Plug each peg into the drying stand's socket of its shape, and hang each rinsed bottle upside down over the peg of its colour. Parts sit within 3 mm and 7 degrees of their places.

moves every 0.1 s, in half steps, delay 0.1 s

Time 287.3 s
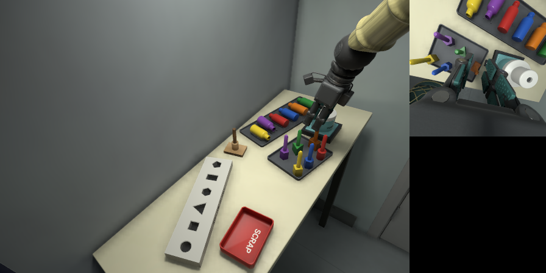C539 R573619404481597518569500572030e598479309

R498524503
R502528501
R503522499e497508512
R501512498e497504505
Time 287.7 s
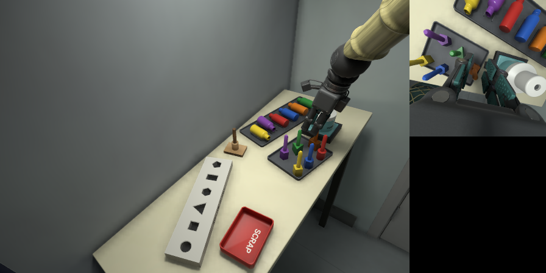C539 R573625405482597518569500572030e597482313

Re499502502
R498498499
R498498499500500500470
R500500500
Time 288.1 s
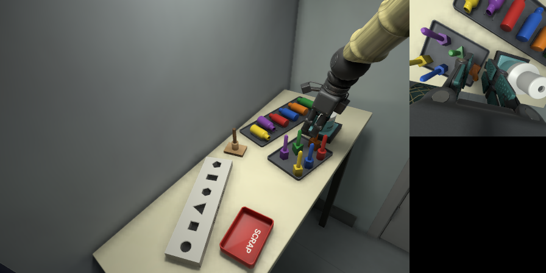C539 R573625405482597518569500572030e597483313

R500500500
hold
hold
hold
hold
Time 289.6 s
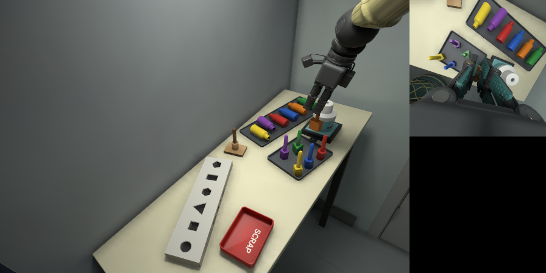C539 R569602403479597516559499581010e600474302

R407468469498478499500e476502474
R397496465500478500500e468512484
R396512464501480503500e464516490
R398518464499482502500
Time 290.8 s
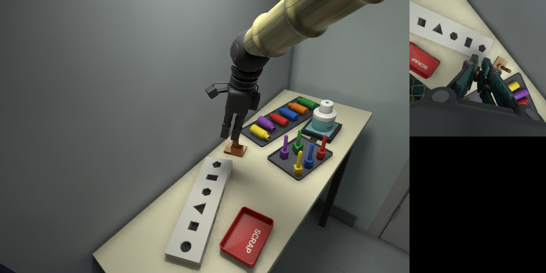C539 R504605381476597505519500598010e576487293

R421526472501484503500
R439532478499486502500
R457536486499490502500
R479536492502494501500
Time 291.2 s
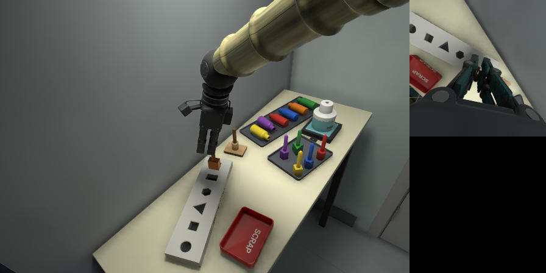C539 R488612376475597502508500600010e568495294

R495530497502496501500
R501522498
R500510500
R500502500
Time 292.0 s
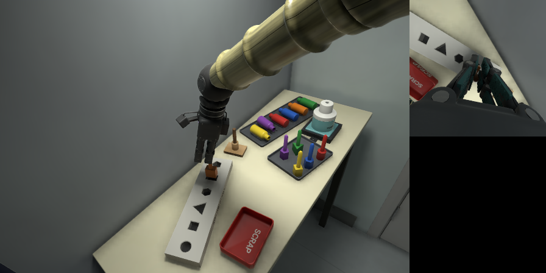C539 R486618375474597502506500600010e566499296

hold
hold
hold
R498502499500498500500
R499504497e496504500
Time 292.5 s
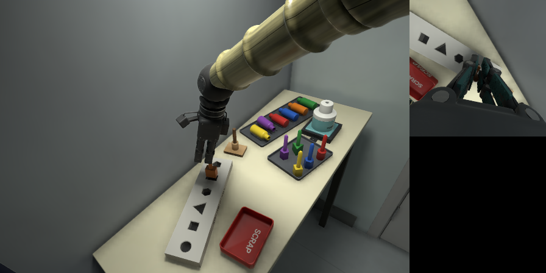C539 R486618375474597502505500600010e566499296

R501510498500498500500e494506499
R500518500
R500528500
R500534500
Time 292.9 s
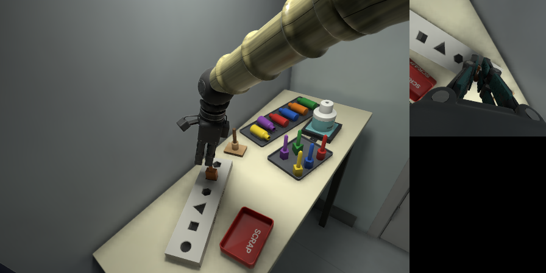C539 R486621375474597501504500600010e565500297

R501536498
R501538498
R500530500
hold
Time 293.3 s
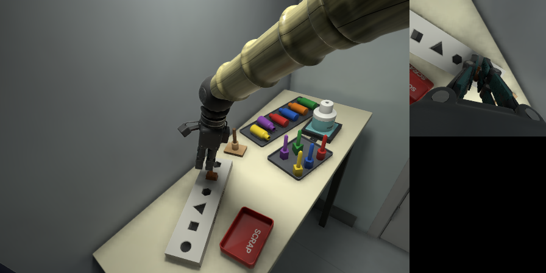C539 R485625375474597502504500600010e564502298

hold
R503510499
R503500499
R502496501
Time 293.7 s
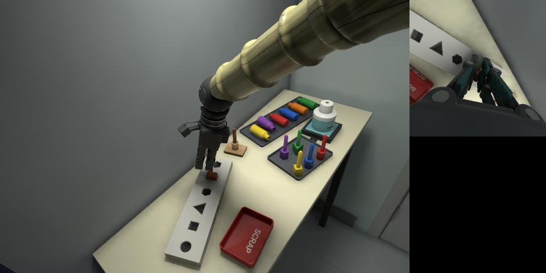C539 R485625375474597502504499600010e564502298

hold
R503498499
R501500498
hold
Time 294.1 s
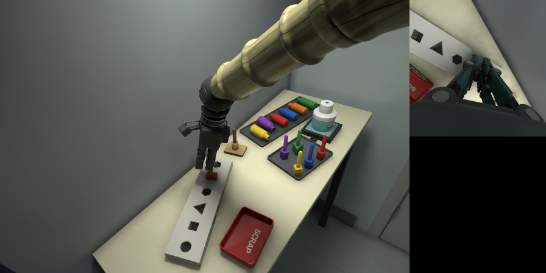C539 R486625375474596501504500600010e565501299

hold
R502502501498500499520
hold
R500500500
hold
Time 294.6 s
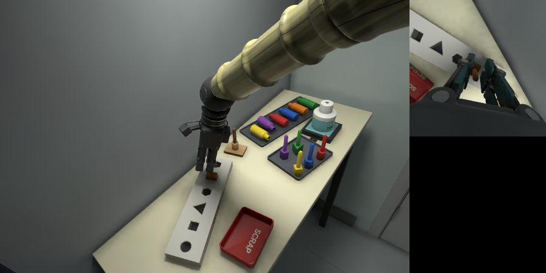C539 R486625375474597500504501600031e565502299

hold
hold
hold
R503480499
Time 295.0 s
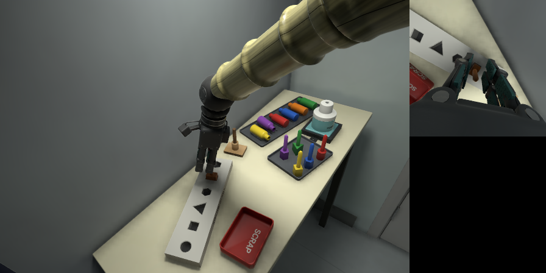C539 R486625375474597500504501600030e564502299

R508460502e507480483
R527440509
R549434515500502500500
R574446525500504500500
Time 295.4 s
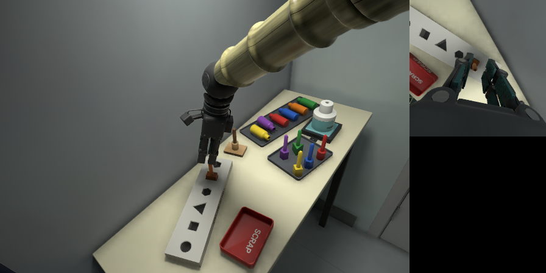C539 R490615376474597501504500600030e567497297

R588466528
R593484531500502500500e549464515
R596496533501504498500
R597500532
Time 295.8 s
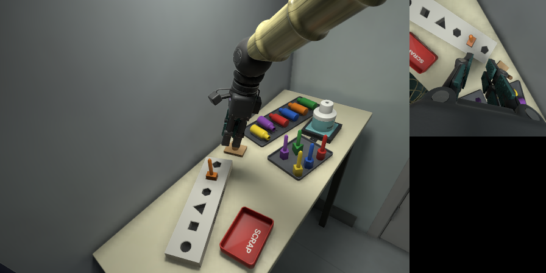C539 R509608383474596502507500600030e578487299

R597498532498502499500
R595498532498504499500
R591500530501504498500e544482519
R580502526e538486518
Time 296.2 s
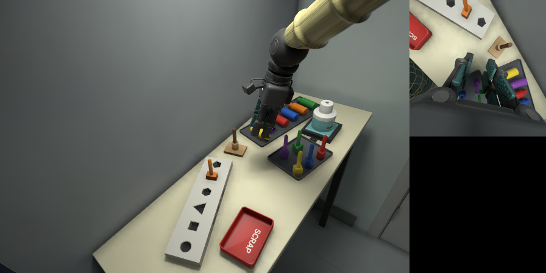C539 R531608390474597502510500600030e591481305

R566502522500502500500e534490517
R550508518
R533514510
R516522505501502498500
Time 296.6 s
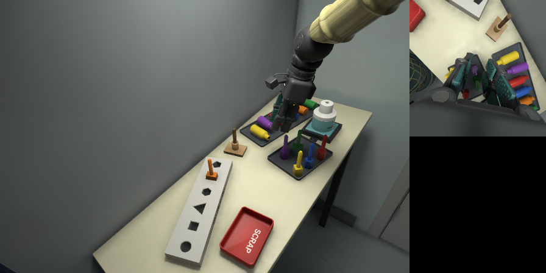C539 R544610395474596503511500599030e599479309

R504526500
R500520500
R500510500
hold
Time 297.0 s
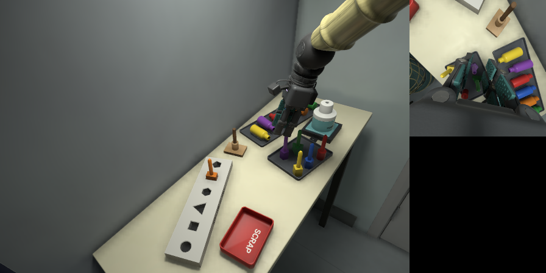C539 R546615395474597503512500599030e599480312

hold
hold
hold
hold
R499518497
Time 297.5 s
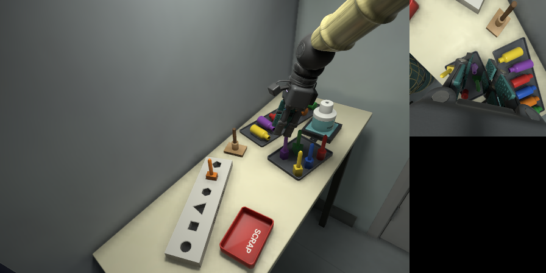C539 R546615395474597503512500599030e599480312

R499536497498500499500
R500542500
R500536500
R501522498
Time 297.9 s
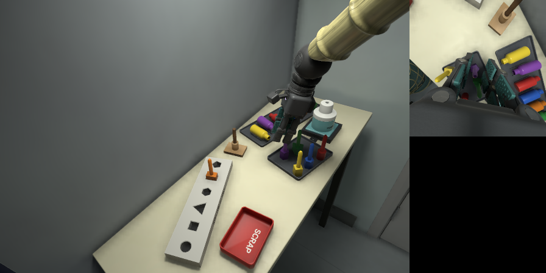C539 R546622395475597502512501599030e598483315

R501510498
R500504500
hold
R500500500500500500470
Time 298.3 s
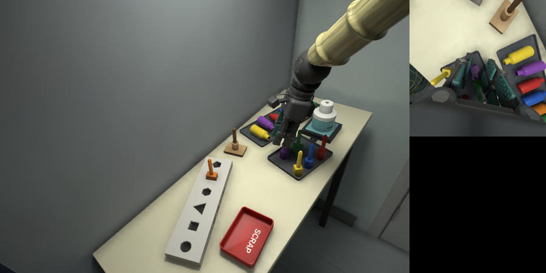C539 R546624395475597502512500599030e598485317

hold
hold
hold
hold
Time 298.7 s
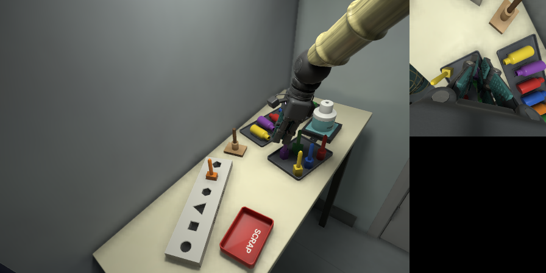C539 R546625395475597502512501599010e598485317

hold
R499480497e500490488
R494462499e498484476
R462456494500504500500e476492465
R426462492500510500500e450506459
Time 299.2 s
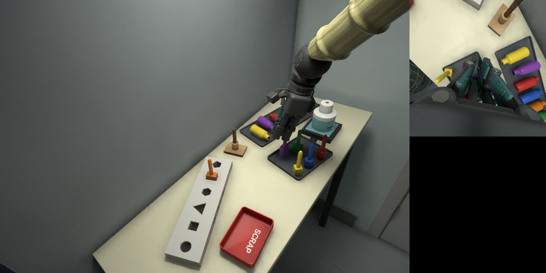C539 R544619395475597503512501599010e598483315

R404476490500512500500e434518459
R398486489500510500500
R400492488502510501500
R398490489502510501500
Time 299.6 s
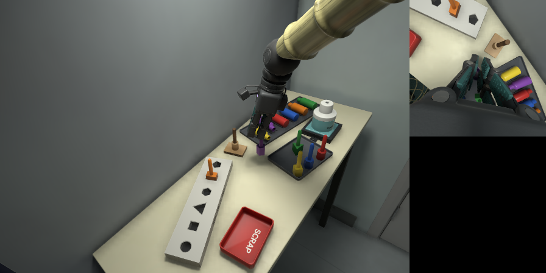C539 R523614393475597504520501598010e585486306

R399490487500510500500
R400492488500510500500e442540473
R413494491501508503500e450538475
R428496493501508503500e460532481
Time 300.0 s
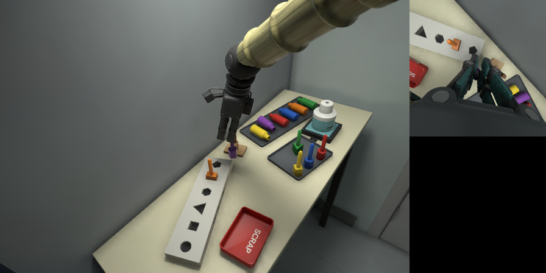C539 R501613390476597506527500596010e571495300

R446502494
R464510495502504501500
R480520498500504500500
R494526499
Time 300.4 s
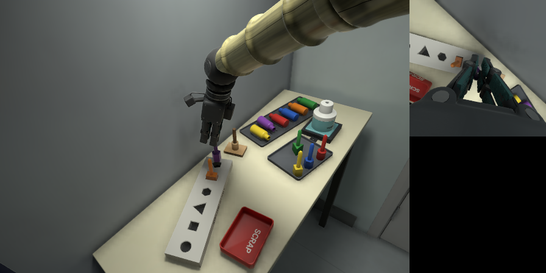C539 R490614389476597508531500595010e564501297

R500520500
hold
R501500498
hold
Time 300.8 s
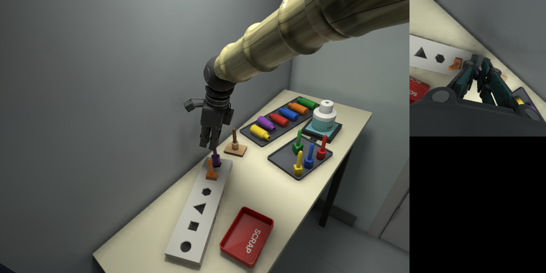C539 R490617389476597508532501595010e563503298

R500502500
hold
hold
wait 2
R502502501500498500500
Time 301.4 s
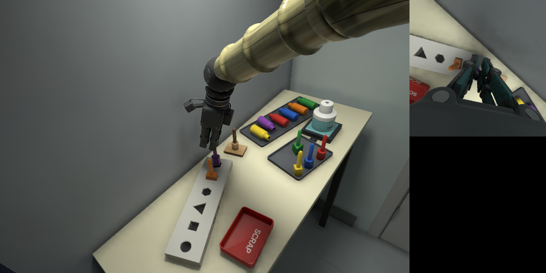C539 R490618389476597508532500595010e563503298

R502510501
R502518501
R500528500
R500532500
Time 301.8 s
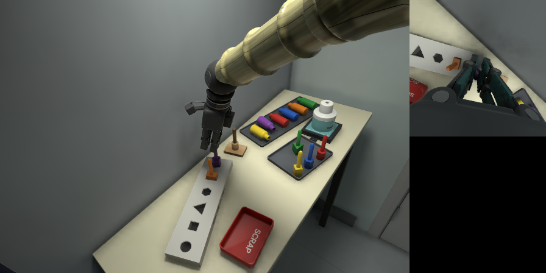C539 R490621389476597507531501595010e563504299

R500536500
R500534500
R500530500
hold
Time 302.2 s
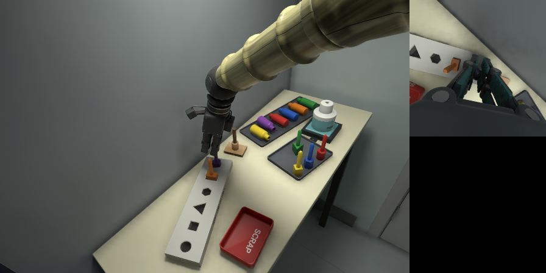C539 R490623389475597508531500595010e562506301

hold
R499514502
R499498502e499498495
R500496500
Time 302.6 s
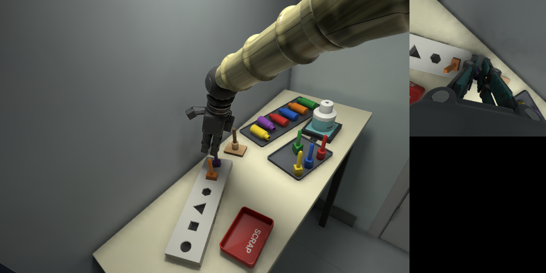C539 R490623389476597508531500595010e562506301

R500496500
hold
R500498500
R500500500
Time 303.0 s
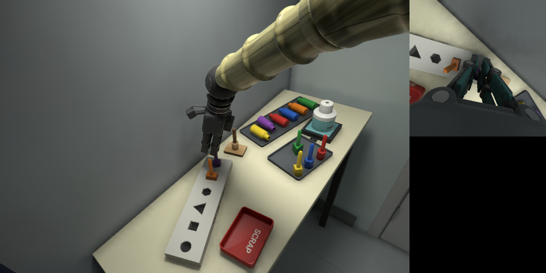C539 R490623389476597507531501595010e562506300

hold
hold
R500500500502500501520
hold
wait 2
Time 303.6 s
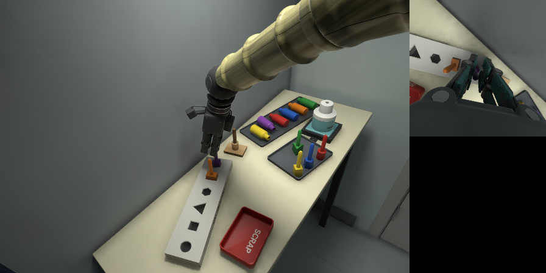C539 R490623389475597508531500595024e562506300

hold
hold
R505480499500502500500
R514458499500506500500
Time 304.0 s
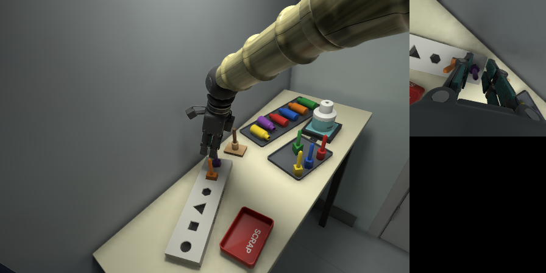C539 R490623389475597508531500595030e562506300

R544444496500512500500
R573446494500516500500
R594460495500516500500e539442469
R604478493498514499500e538448474
